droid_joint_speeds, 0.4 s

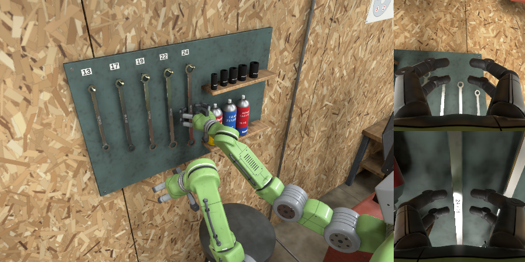R joints -24 64 19 47 -20 -54 -51, 863 37 1340, 100 0 -1, 0 100 0, 38, tips 18 -27 131, 18 27 131, -18 27 130, -18 -27 130. L joints 8 16 87 53 125 142 32, 619 269 1221, 70 9 -71, -10 99 2, 33, tips 19 24 131, 18 -25 130, -18 -24 130, -18 24 130. Torso joints 642. Camera -1 543 1885, 71 -45 -54, -54 -84 -1

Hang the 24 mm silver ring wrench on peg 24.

[-0.04, -0.22, 0.17, 0.21, 0.09, -0.18, -0.04, 0.70, 0.000, 0.000, 0.000, 0.000, 0.000, 0.000, 0.000, 0.000, 0.000, 0.000, 0.000, 0.000, 0.00, 0.00, 0.00, 0.00, 0.00, 0.00, 0.00, 0.74, 0.000, 0.000, 0.000, 0.000, 0.000, 0.000, 0.000, 0.000, 0.000, 0.000, 0.000, 0.000, 0.000]
